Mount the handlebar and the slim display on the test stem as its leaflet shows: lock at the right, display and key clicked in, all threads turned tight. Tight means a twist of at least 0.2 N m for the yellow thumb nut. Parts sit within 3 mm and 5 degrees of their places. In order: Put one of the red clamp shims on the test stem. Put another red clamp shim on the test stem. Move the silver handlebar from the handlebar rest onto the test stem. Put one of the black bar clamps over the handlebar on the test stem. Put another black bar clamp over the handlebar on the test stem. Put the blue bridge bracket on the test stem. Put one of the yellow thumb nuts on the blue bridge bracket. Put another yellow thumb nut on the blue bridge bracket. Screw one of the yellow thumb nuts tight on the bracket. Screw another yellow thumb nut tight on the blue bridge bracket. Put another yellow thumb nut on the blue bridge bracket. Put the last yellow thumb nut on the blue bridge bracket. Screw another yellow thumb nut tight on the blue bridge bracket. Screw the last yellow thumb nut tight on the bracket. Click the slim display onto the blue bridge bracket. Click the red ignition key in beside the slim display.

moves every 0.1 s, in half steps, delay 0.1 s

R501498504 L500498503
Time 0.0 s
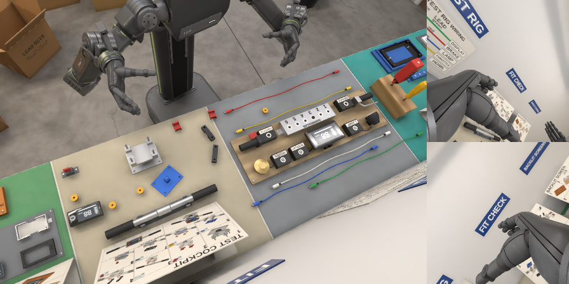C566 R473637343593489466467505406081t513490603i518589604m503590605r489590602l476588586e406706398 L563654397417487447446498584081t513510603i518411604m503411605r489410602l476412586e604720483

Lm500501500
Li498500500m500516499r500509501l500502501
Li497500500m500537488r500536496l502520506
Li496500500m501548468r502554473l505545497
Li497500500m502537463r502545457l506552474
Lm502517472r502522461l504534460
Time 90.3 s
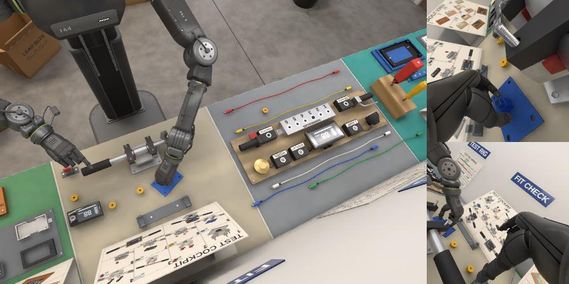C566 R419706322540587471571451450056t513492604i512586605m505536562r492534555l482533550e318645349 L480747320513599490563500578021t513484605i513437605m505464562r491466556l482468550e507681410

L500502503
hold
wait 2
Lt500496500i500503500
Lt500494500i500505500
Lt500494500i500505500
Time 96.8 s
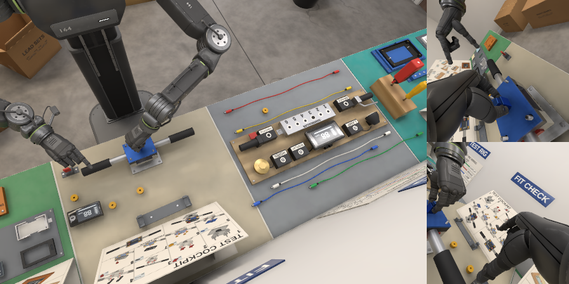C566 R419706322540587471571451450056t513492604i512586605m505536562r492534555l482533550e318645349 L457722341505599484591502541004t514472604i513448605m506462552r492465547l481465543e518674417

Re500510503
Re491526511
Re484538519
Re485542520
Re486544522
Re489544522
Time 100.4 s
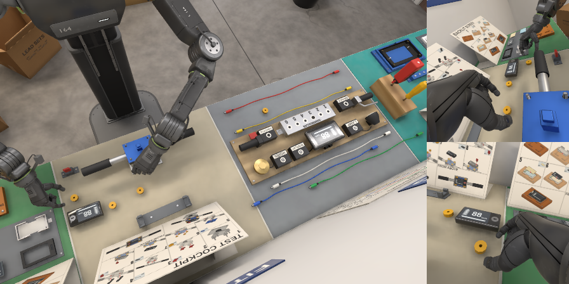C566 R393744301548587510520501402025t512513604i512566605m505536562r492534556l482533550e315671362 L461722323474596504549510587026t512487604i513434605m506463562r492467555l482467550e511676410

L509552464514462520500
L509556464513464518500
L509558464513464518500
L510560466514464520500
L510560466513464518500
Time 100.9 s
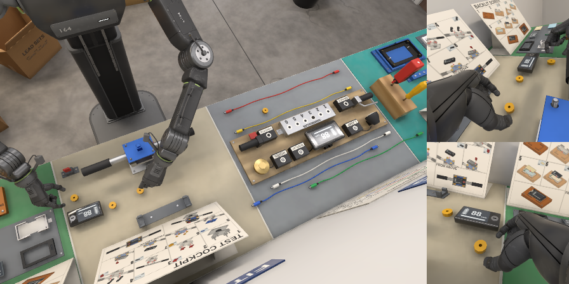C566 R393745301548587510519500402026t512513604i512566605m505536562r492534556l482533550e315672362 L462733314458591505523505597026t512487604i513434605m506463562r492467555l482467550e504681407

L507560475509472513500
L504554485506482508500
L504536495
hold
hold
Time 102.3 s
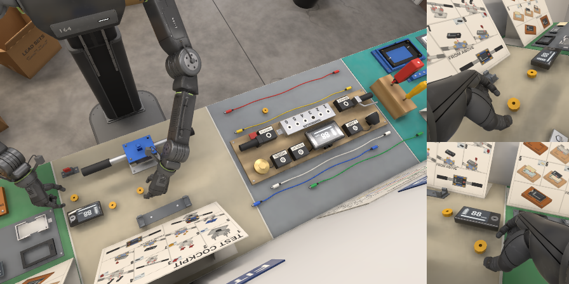C566 R393745301548587510519500402026t512513604i512566605m505536562r492534556l482533550e315672362 L464745310450587504507500600026t512487604i513434605m506463562r492467555l482467550e494685402

R509506509500514500500 L491508504500494500500
R516514513500528500500 L482516503500490500500
R522520514498534501500 L475520503500490500500
R523520508498530501500e524552520 L477520502
R524522503 L478520500500496500500
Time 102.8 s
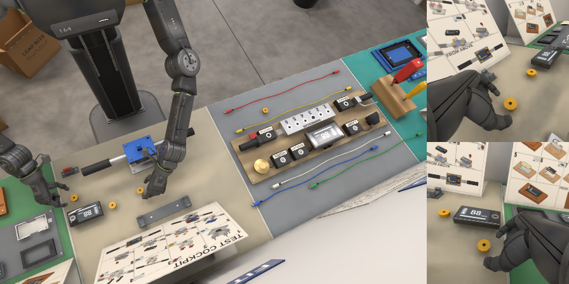C566 R395747302549587504508501400026t512513604i512566605m505536562r492534556l482533550e316678365 L461747310450587502503500600026t512487604i513434605m506463562r492467555l482467550e492686403

R524520500 L480518499
R517514500 L486510500
hold
hold
hold
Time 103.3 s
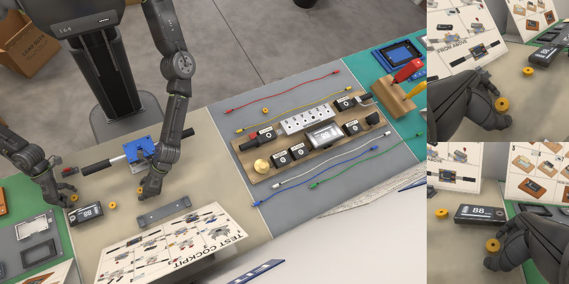C566 R399751302549587500500500400026t512513604i512566605m505536562r492534556l482533550e320684366 L457750309450587501501499600026t512487604i513434605m506463562r492467555l482467550e489687402

L501498504
Rt500503500i500497500 Lt500497500i500503500
R502498503t500505500i500492500 Lt500491500i500508500
R505498504t500505500i500490500 Lt500497500i500503500
Rt500505500i500495500 Lt501488498i501511498m500500499r500499499l501500499
Rt500504500i500496500 Lt500498500i500503500m500500501r500500501l501500500
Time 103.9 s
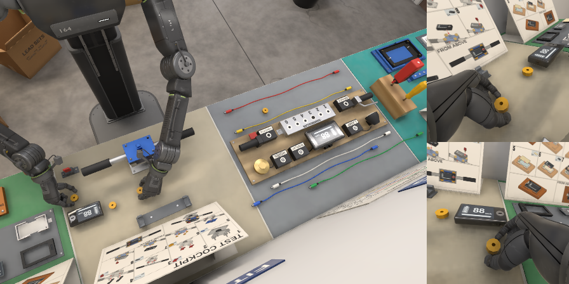C566 R399750302549587500500500400019t513517605i512560605m505536562r492534556l482533550e321684366 L457750309450587501501499600018t512482604i513440605m506463562r492467555l482467550e489687402

Rt500504500 Lt500497500i500503500r500500501
Rt500504500 Lt500499500i500502500m500500501r500500501
Rt500507498i501493498r500500499 Lt501485496i502515496m500500498r500500498l500500498
Rt500502500i500499500r500499500 Lt503475491i504525490
Rt501507498i501493498r500500499 Lt503473490i504526489m500500497r500500497
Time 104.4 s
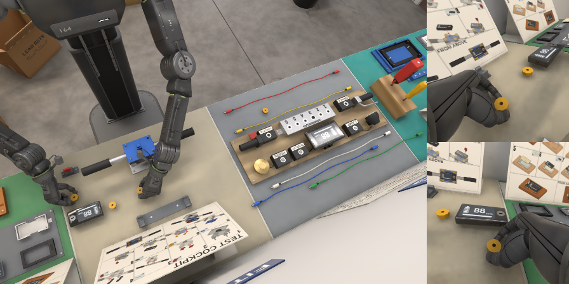C566 R400750302549587500500500400012t513522604i513556605m505536562r492534555l482533550e321684366 L457750309450587501501499600011t513478604i513444605m506463562r492466555l483467550e489687402

Rt501515496i502485496m500500498r500500498l501500498 Lm500500497l500500498
Rt503523492i504477491m500500497 Lt503474490i505525489r500500498
Rt502521493i503479492r500500497 Lt503475490i504523490m500500497r500500498l501500498
Rt502519494i503482494m500500497l501500498 Lt502478492i503520492r500500498l501499498
Rt502516495i502484495r500500498 Lt502481494i503518494m500500497r500500498
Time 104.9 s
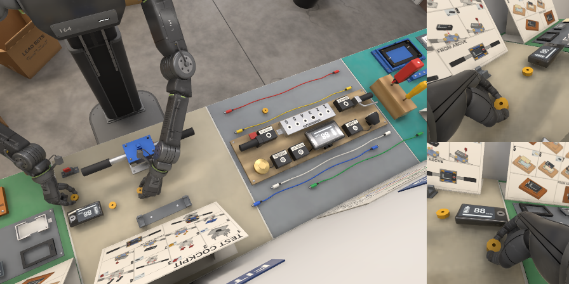C566 R400750302549587500500500400009t513524604i514554605m505536560r492534553l483533548e321684366 L457750309450587501501499600009t513476604i513446604m506463558r492466552l482467547e489687402

Rt501513496i502488496m500500497r500500498l500500498 Lt502484495i503516495r500500498l500500498
R501494504t501508498i500492498r500500498l500500498 L502494503t501487496i502513496m500500498r499500498l500500498
R502476503t501506499i500494499m500500497r500500498 L502476503t501489497i502511497m500500498
R505452507500498500500t501505499i500495499r500501498l500501499 L502454506t501491498i501510497r499499498
R514424512500492500500t501504499i500496499m500501499r500501499 L503424515i501509497m500499498r500499499l500499499e557476516
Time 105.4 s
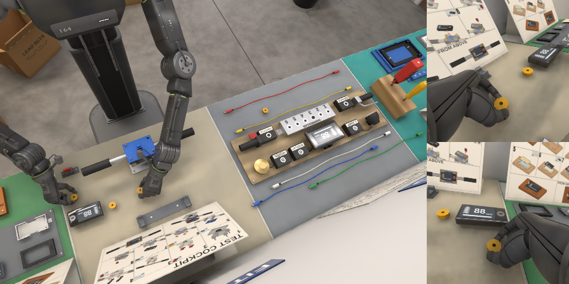C566 R400749302549587500500500400010t513523604i513555605m505536556r492533550l482533545e320684366 L457749309450587501501499600010t512477604i513445605m506463554r492467549l482466544e490687402

R525402522500484500500t500503499i500497499m500500501r500501500 L504402524498498501500i501509498e572470523
R532388529500476500500t500502500m500500503r500501502l500500501 L505386531500496503500r500499499l500499499e577464527
R540384536500470500500i500498500m500500503r500500502l500500502 L505380535t502487497i502512497
R546390541500464500500t501504499i501495499 L505378543501496502500t502488497r500499499
R555404547502460499500t501506499 L508386553501496502500r500499500
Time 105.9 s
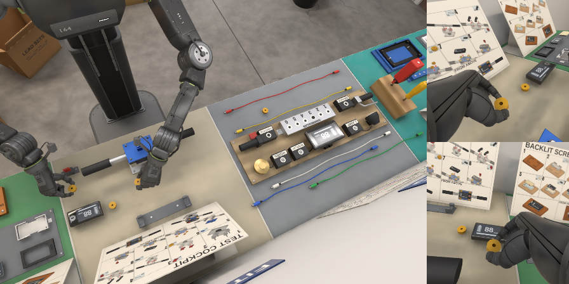C566 R405729307548587506512500401011t513522605i512556605m505536557r492535551l482534546e316673362 L458729313450586499499500600011t512477604i513445605m506462553r492465547l482465543e504681407

R560432551502456499500t500505499 L512410577501492502500t501491498i501510497
R562456554502454499500t500504499i500496499 L517440601501490502500t501492498i501509498
R563478556500452500500t500503499 L519470618502488503500t500493498i501508498
R563490556500454500500i500497499m500500501r500500501 L521490624502486503500t500493499i501507499m500500501l500500501
R564496553500454500500t500503500m500500502l500500501 L520508623502488503500t500494499i501506499m500501502r500500501
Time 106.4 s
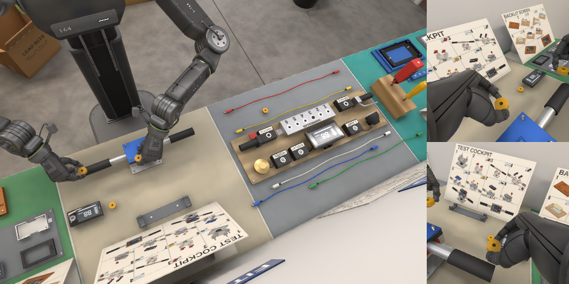C566 R417716318544587521543501409011t513522604i513555605m505537558r492534551l482534547e317668357 L461712330450586496492500600011t513477604i512445605m506462553r492464547l482465543e518677421

R564498553502454499500t500505499i501495499 L516522611501488502500t501495499l500501502
R562498554502454499500t500508498i501492498m500500499l501500500 L511534582503492500500t501496499i501505498m500501502r500500502e520502571
R562498554502454499500t500509498i501491498m500500497r500500498l500500498 L505540553t501497500i501504499m500500503r500501502l501501502
R562500554500454500500t500508498i501492498 L501532526r500501503
R562500554500454500500t500507499m500500498 L500516510501500502500t501495499m500500503l500500502
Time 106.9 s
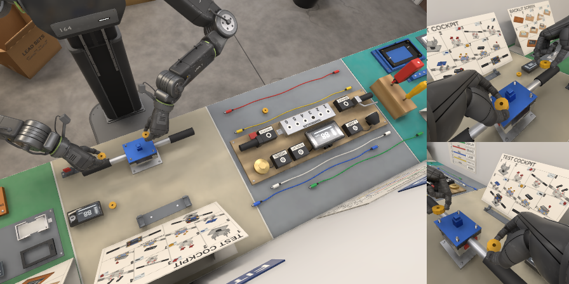C566 R430715330534587535571501429010t513523604i512555605m506537558r492534552l482534547e326671352 L464716350449586492484499599011t512478604i513445605m506463555r492465549l482466545e525679440

R562498554500454500500t501506499i501494499r499501499l500501499e564510470 Lt501493498i501506498m500500501r500500501l500500501
R559500554500456500500t501505499 Lt501495499i500505499
R550510543500464500500t501504499i501496499m500500501l501500500 Lt500497499i500504499
R533522530500476500500t500503499r500500501l501499501 Lt501493498i501507498
R517520517i500497499m500500502r500499502l501499502 Lt501491498i501509498m500500498r500499498l500500499
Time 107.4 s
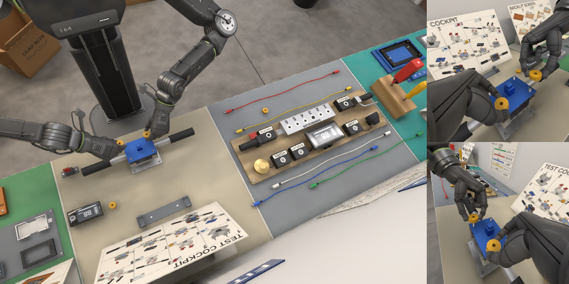C566 R443716341520587545590501456011t513523605i513555606m506537556r491535550l482534545e339674346 L464719352449586493484499599011t513477604i513444605m506463557r492465551l482466546e524679441

R506512508500494500500t500503500m500500502 Lr500500498l500500498
Rt500505499i500495499 Lt501488497i501512497m500500497r500500498
R500500503500500500500t501508499i501493499 L500500503t501489497r500500498l500499498
Rt501507499i501494499m500500499r500501499l500500499 Lt501492498i502509498m500499498
Rt501505499i501495499 Lt500494499i501507499r499499499
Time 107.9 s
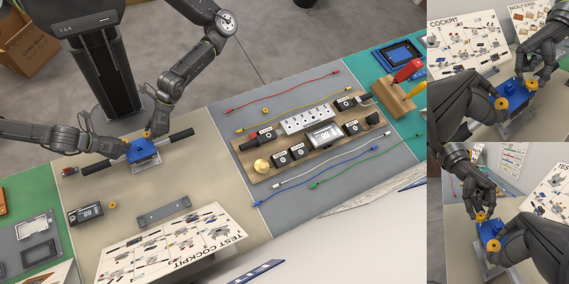C566 R445719343518587546592501462011t513522605i512555605m506537558r491534552l482533547e342676346 L464718352449586493484499599010t513477604i512445605m506463555r492465549l482466544e525679441

Rt500503499 Lt501495499i501505499m500500501
Ri500496499m500500501r500500501 Lt500497500i500504499r500500501l501501501
Rt500503499i500497499l500500501 Lm499501503r500501503l501501502
R497498500m500500502 L497500500t500497499i500503499m499500503l501501503
Rt500503500r500499501l500500502 Lt500497499i500502499m500500503r500501503
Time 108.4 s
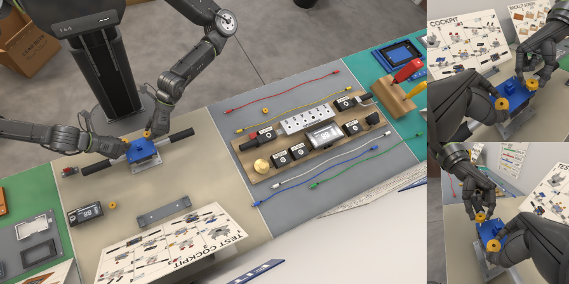C566 R445719343518587546592501462011t513522605i512555605m506537558r491535552l482533546e342676346 L464719352449586493484498599012t512478605i513445606m506463555r492465549l482466544e525679441

Ri500498500m500500502r500499501 Lm500500503l500500502
Rt500504499i501496499 Lt500498500r500500502l500500502
Rt500504499 L500498503t501494499i501507499l500500501
Rt500503499 Lt502489497i502511497m500500499r500500499l500500499
R498502501i500497500 L500500503499500498500t502486496i502514496m500500497r500500498
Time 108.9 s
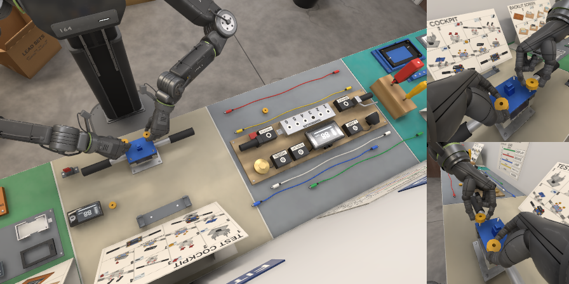C566 R445719343518587546592501462011t513522605i513555605m506536560r492534553l482533548e342676346 L464719351449586493484498599011t512478605i513444605m505463559r492466553l482467548e524679441

R499504498500500497500t500505499i500496499m500500499 L501504502t501489497i501511497l500500498
R498508497t500506499i500494499r500501499l501500499 L501506502498498497500t501492498i501509498m500500497r500500498l501499498
R499508498t501505499i501495499m500500498 L501506502t500493498i501508498m500500498r500500498
R500508500t501504499i501496499 L500506503t500494499i501507499m500499498l500499498
R500506503500502500500t501503499 L500508503t500495499i501505499m500499500r500499499l500500499
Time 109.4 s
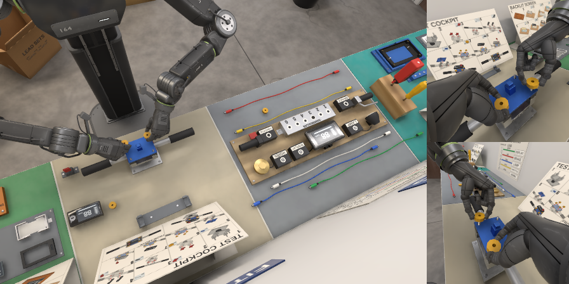C566 R445720342519587546592501462011t513523605i512555606m506536559r492534552l482533548e342676347 L464720351450586492483500599010t513477604i513445605m505463555r492466550l482466545e524680441

R500508503500504500500i500497499m499500501 L498510501500504500500t501496499m500500501r500499500
R498508501500510500500t500503500r500500501 L498510501500510500500t501497499i501504499m500500502r500500501l500501501
R497508502500520500500t500505499i500495499 L498508501500520500500i500503499m500501503r500500502l500501502
R497506502498530501500t500508498i501492498m500500499r500500499 L498504501500530500500t500497499m500500503r500501502l500501503
R495502503500540500500t500507499i501493499m500500498r500500498l500500499 L499502498500540500500t500496500i500505499r500500502
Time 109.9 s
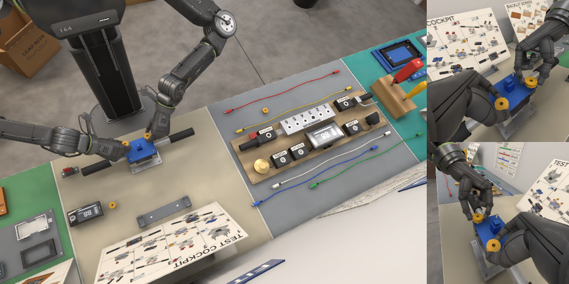C566 R445722342521587545590501456011t513522605i513555605m505536559r492535553l482533547e341677348 L464722351450586494488500599011t513477604i513444606m505463556r492465550l482466545e524680441

R495502503500544500500t500505499i500495499 L499500498500544500500t500492499i501509498r500500501l500500501
R495500503499538498500 L500500497500536500500t500488497i502514496m500500498r500499498l500499499
Rt500504499i500496499 L500498500500522500500t500489497l501499498
Rt500503499r500500501 L500498500t499492498i502510498
Rt500503500i500497499m500500501l500500501 Lt499494498i502507498m500500498r500500498l500499498
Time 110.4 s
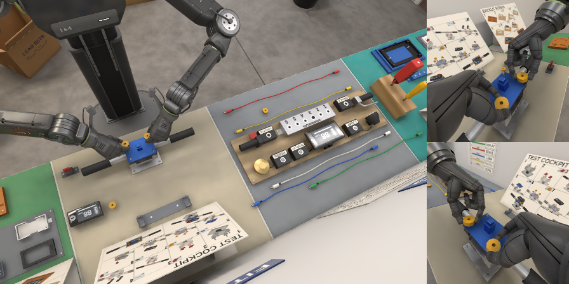C566 R445722342533587538575500434011t513523604i513555606m505536557r492534551l482533546e338681351 L464722351450586508515500599010t514476604i512445605m506463556r492465550l482466546e526674436

Rm500500502 Lt498496499i501506499
Rt500502500r500500501 Lt498497499i500505499m500499500r499500500l500501500
R500500503498500501500t500501500i500499500m500500501 L498498501499500498500t499498500i500502500m500500501r500500501l500500501
R500500503497496502500t500500499i500499500m500500499r500500499l500500499 L500498503498502497500t500499500i501500500
R500498503489488505500t500499499i500501500r500500499 L498498504496504488500t501500500i501499500
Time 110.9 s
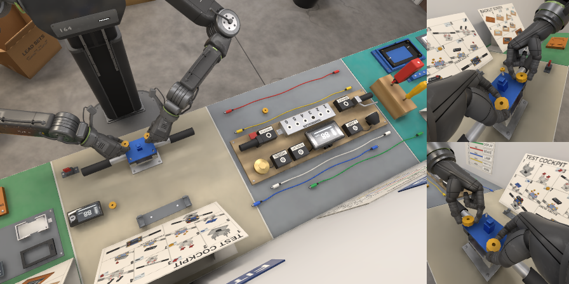C566 R445722342533587537575500434011t513522605i512556606m505536559r492534552l482533547e338681352 L464722351450586508516500599012t513478605i513444606m506463555r492465549l482466545e526674435

R500498503481478511500t500498500i500501500 L498498504493508480500t500501500i500499500
R499498506475472513500t500497500i500502500m500500499 L496498505493510473500t500502500i500498500
R497496507471468515500t500497500i500503500 L496496508491512470500t500503500i500498500
R494496509471466515500t500492500i500509500m500500501r500500502l500500501 L495496511490512468500t500508500i500491500m500500502r500500502l500500501e501488484
R493494507471466515500t500487500i500514499m500500502l501499502 L496496512490512468500t500513500i500486499m500500504e501488484
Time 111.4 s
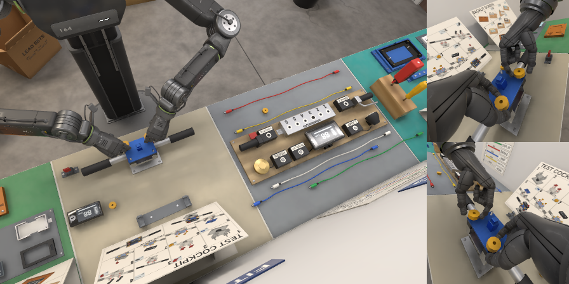C566 R444723343520594527586497448016t513519604i512559606m505536558r492534551l482533546e340679349 L464722352466594507522501597016t513480605i513440606m506463556r492465550l482465545e526673434

R491496509471466515500t500483500i500517499m500500504 L496496512492512467500t499517500i499481499m500500505l501502503e500492486
R491496509471466515500t500486500i500513500r500500502l501499502 L498498514493512469500t499515500m500500504r500500502
R489498508471466515500 L500498514493512469500i500493500
R487498509470466516500m500500501r500500502l500500501 L500498517490512468500i500499500m500500502l500500501
R480498502475472513500e501476487 L496498522492510474500r500500502l500500502
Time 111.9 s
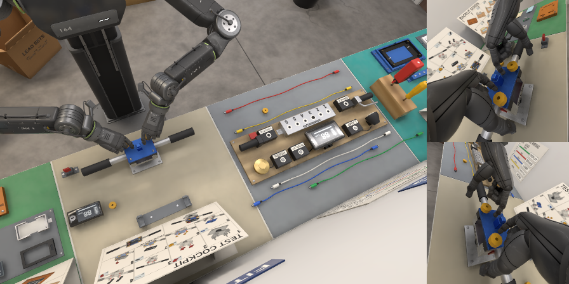C566 R442722343504600509596498473044t513501604i512578606m505536562r492534554l483532549e342675346 L465722354490599502531501595045t512499605i513421605m506463561r492465553l482467548e526672432

R472498491m500500501l500501501 L487498534496506483500
R461498486 L488498542
R455498495 L499500547r500501501
R456498511 L515500543
R463498528i501494501 L528500534i499507502
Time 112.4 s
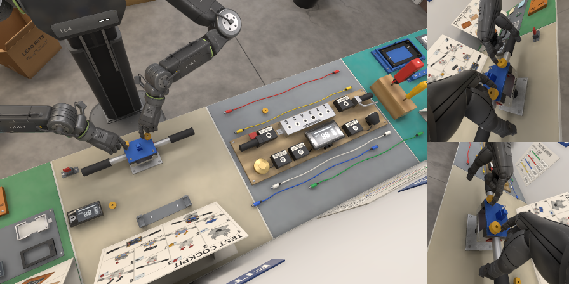C566 R435722341499600500598500482048t513500604i511584604m505536562r492534555l482533550e338671345 L464722361500600500535500594049t512500605i514414604m506463562r492465555l482467550e527672434

R483498539i502493501 L537500515i498510502
R509500540i503495501 L539500493i496512502
R529502528i501499500 L531500471i494510501
R544502511i500501500 L514502456
R540500491i499503500 L489500459i498498499
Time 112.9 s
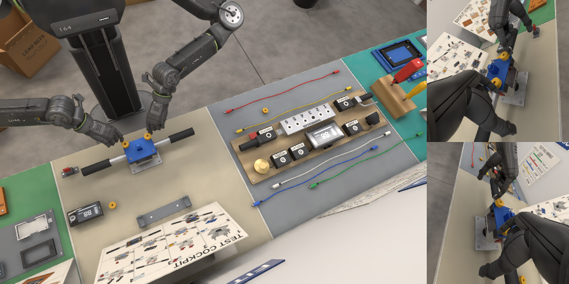C566 R434722348499600500598501482042t513500604i513573606m505536562r492534555l482533550e336672346 L470722362500600500535500594041t512500605i513429607m506463562r492466555l482467550e529670439

R532498475i499509499 L469498470i498493499
R514498464i497510498 L460500489i500488499
R491498460i497510498 L455498509i501485499
R468498471i497504499 L460498530i502488498
R453498492i500499500 L480496545i503497499
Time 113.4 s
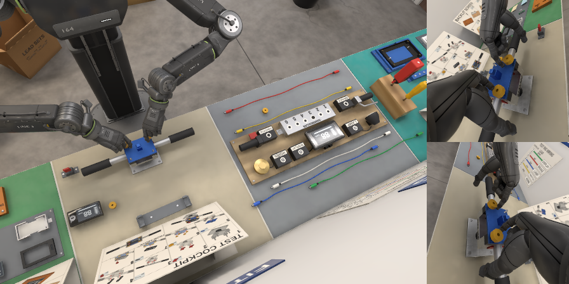C566 R439722342499600500598501482046t513500604i512582605m505536562r492534555l482533550e341672345 L466722358500600500534500594047t512500605i509418604m506463562r492466555l482467550e527672433

R456496514i500497501 L506498547i503501500
R469498529i501495501 L528500534i502504501
R489500537i502495501 L540500511i501508502
R509502538i503496501 L539500490i499510502e512478506
R528502529 L529500472i494511502
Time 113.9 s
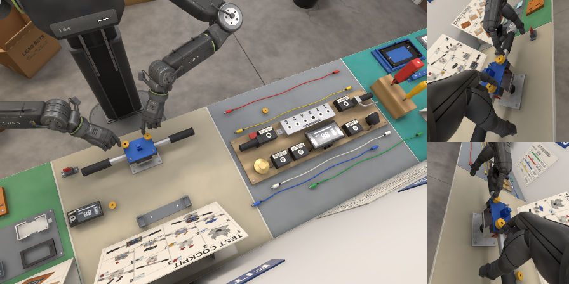C566 R431722345500600500598500482045t513500604i511578605m505536562r492534555l482533550e334671347 L467722364499600500536500593049t512500605i521413604m506463562r492466555l482467550e529671439

R542500512i501500500 L517502459i490512502
R544502494i500502500 L504504456i486510501
R539502475 L493506461i485507500
R523502462i498507499 L487506478i484502499
R501502456i498508499 L487506499i485500499
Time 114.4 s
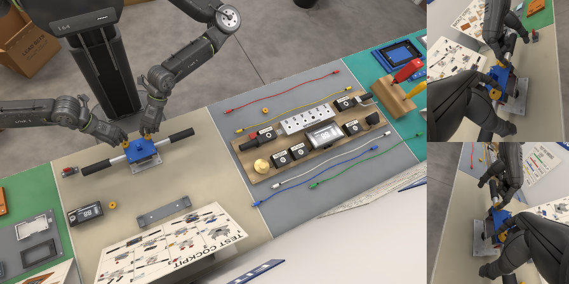C566 R438722347500600500599501483042t513500604i516573606m505536562r492534555l482533550e341673346 L465721359499600500538501593043t512500605i520426606m506463563r492466555l482467550e527670434

R479502463i495507498 L493504522i488503499
R461500483 L503502539
R456496511i496497500 L514500544
R463494531i497496501 L529500538i498513502
R484496540i499495501e486496505 L541500520i499519503
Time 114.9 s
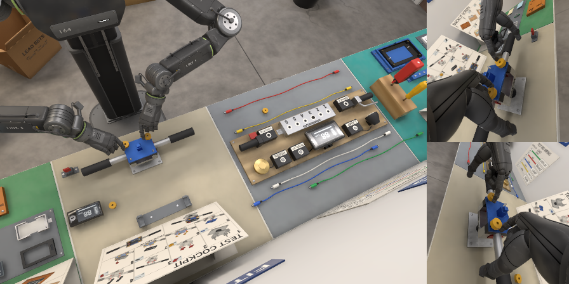C566 R432722342500600500598500482047t513500604i510583604m505536562r492534555l482533550e336671346 L464722362500600500536500593051t512500605i509409602m506463562r492466555l482467550e528672436

R510498539i501497501 L547500497i497523503
R533502526i502498500 L539502473500496500500i494523502
R546502510i502500500 L527504455i491520501
R545502491 L495504457i498500500
R532500475i500509499 L469498470i501491500
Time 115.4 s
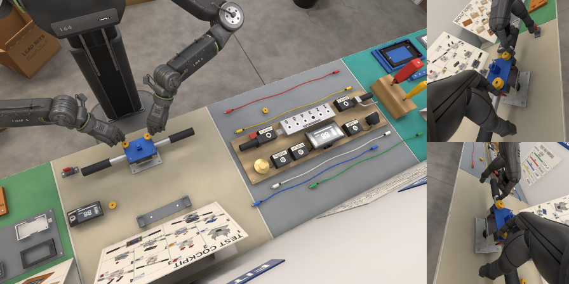C566 R436722348499600500598501482041t513500604i514570606m505536562r492534555l482533550e338672346 L470722360499600500536500593039t512500605i511433606m506463562r492466555l482467550e529670438

R518498470i498511499 L464498486i501486500
R506498477i498509499 Li502483499
Ri498503500 Li503487498
Ri499498500 Li504494499
Ri500497500 Li501500500
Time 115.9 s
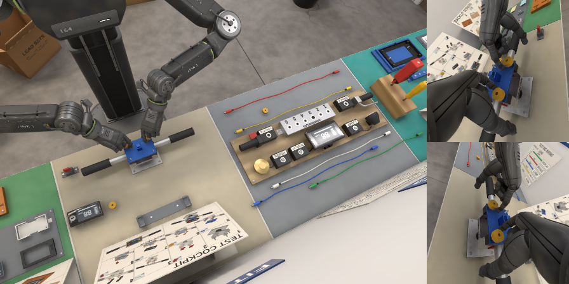C566 R439723344499600500598501482047t513500604i513582605m505536562r492534555l482533550e342673345 L465722356500600500535500594047t512500605i513418605m506463562r492466555l482467550e526672432

Ri500496500 Li499504501
Ri501496501
Ri501496501
R498500501 L498498501
Li500501500
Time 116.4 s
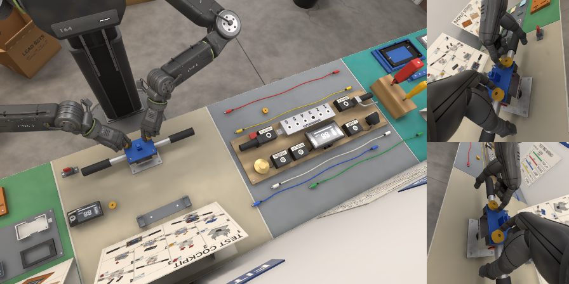C566 R439722344499600500598501482046t513500604i513580605m505536562r492534555l482533550e342673345 L465722357499600500535500594046t512500605i512420605m506463562r492466555l482467550e526672432

Ri500497500
L501500502
Ri500497500
hold
R497498500 L498498504i500501500
R489498491i499497501 L490498514
R477498484 L484498526
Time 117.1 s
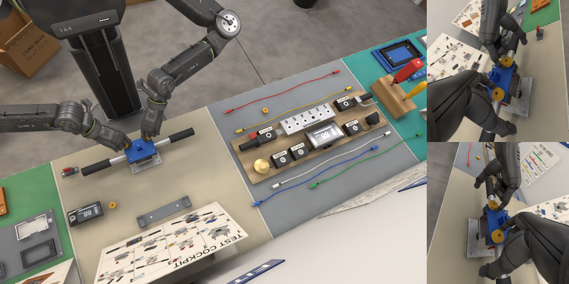C566 R440723344499600500598501482045t513500604i513579605m505536562r492534555l482533550e342673345 L466722357500600500535500594046t512500605i512420605m506463562r492466555l482467550e526672432

R463498489i499496501 L490498538i501503500
R457498501i500495501 L502498545e515488529
R460498520i501493501 L519498541i501509502
R472498534 L534498528i499512502
R496500539 L539500504i498513502
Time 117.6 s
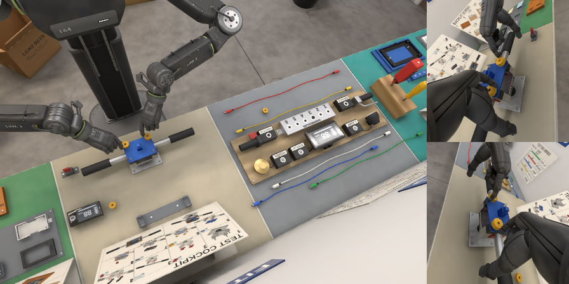C566 R432722343500600500598500482044t513500604i512576606m505536562r492534555l482533550e336671346 L465722363500600500536500593048t512500605i517415604m506463562r492466555l482467550e528671437

R518500533i500502500 L539502483i495512501
R537502518i500504499 L523502462
R543502502 L497500458i498497500
R537500486i500509499 L475498468i499494500
R525500470i499515499 L462500480i499488499
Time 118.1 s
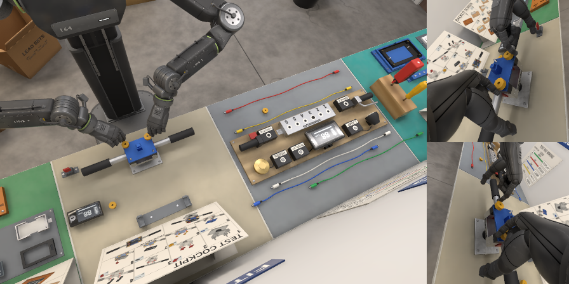C566 R437722348499600500598501482039t513500604i514568606m505536562r492534555l482533550e338673346 L470722359500600500535500594039t512500605i512433606m506463562r492466555l482467550e529669437

R504500461i497514498 L458500500i501486499
R481500462i497509498 L458500520i503488498
R460498481i499501500 L474496540
R455496502i500496501 L497496548i503500500
R464496522 L520498540i502503501
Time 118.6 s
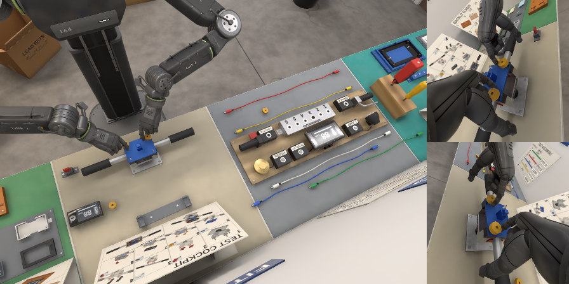C566 R435723341500600500598500482048t513500604i512585604m505536562r492534555l482533550e339672345 L464722360500600500535500594049t512500605i513414604m506463563r492466555l482467550e527672434

R477500533i502493501 L536502524i500505502
R497500538i503493501e498500501 L540502501i499509502
R518500536i504495501 L536502482i495511502
R536500521i501499500 L525502466i491513502
R546500502i500501500 L512502455i487513501
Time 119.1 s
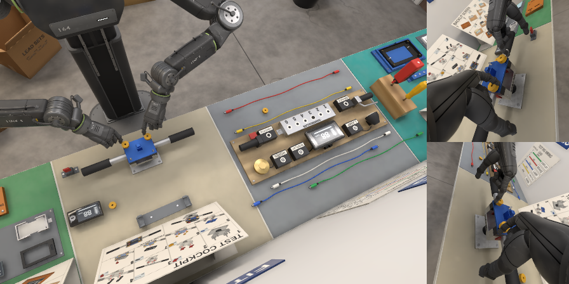C566 R432722348500600500598500482044t513500604i513576605m505536562r492534555l482533550e335672347 L468722363499600500537501593048t512500605i525415605m506463562r492466555l482467550e529670439

R543502482i499502500 L497504458i485511501
R533502467i499507499 L489506466i484508500
R512502458i497509499 L486506488i483504499
R490502458i497509499 L488506511i487507499
R467500474 L495502535i493509499e505500518
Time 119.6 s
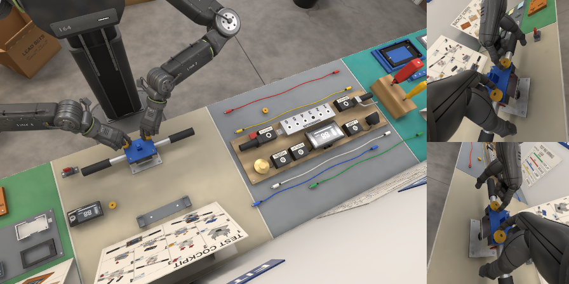C566 R439723344499600500599501483047t513500604i515582605m505536562r492534555l482533550e342673345 L465722358499600500537501593046t512500605i510420605m506463563r492466555l482467550e527672433

R455496502i498498500 L504498548e515490531
R458494524i499497500 L519498545i497513501
R472496537i500495501 L533498533i499519503
R499498540 L544498511i499525504
R524500537 L547500487i496527503
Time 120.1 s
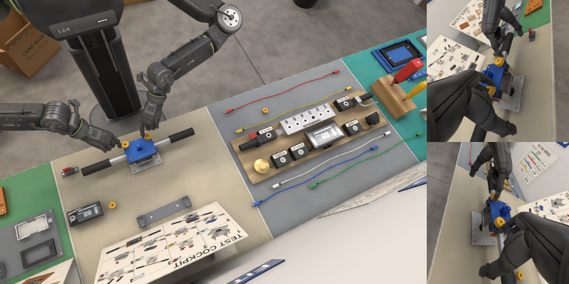C566 R430723344500600500598500482045t513500604i512579605m505536562r492534555l482533550e334671347 L465722364499600500537500593050t512500605i515411603m506463563r492466555l482467550e529671437

R543502519 L535504463i494524502
R546502500 L507504454i498504500
R535500480i500506499 L476500463i501490500
R522500468i499509498 L462496480i501487500
R501498463i497509498 L459498504i502487499
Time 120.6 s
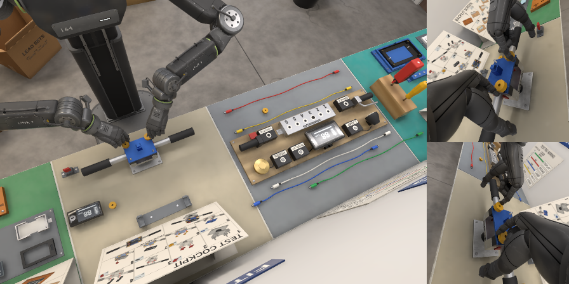C566 R439723347499600500599501483043t513500604i515574606m505536562r492534555l482533550e341674346 L469723357500600500535500594040t512500605i511432606m506463562r492466555l482467550e528670435

R482498467i497505498 L460498523i503489499
R461498483i499501500 L477498540
R455498502i500498501 L497498548i504501501
R463498521i501496501 L520498542i502505501
R474500533i502492502 L536500526i500507501
